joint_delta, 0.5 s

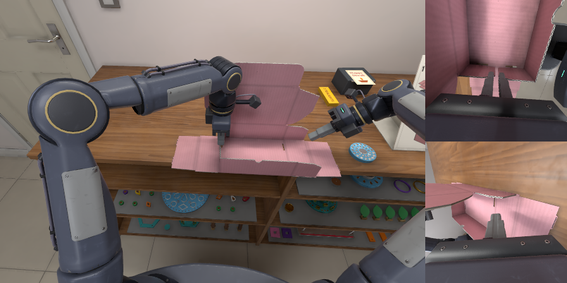R joints 32 35 19 68 13 85 -26, 524 -285 71, 1 70 -71, 15 -70 -69, 0. L joints -14 42 28 76 -34 81 -42, 491 8 72, 1 -1 -100, -100 0 -1, 10. Torso joints 415. Base. Camera 50 4 547, 67 5 -74, 7 -100 0

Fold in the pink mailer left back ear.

R457663495287494556507501 L503506497508500492502503 T499 B500500500
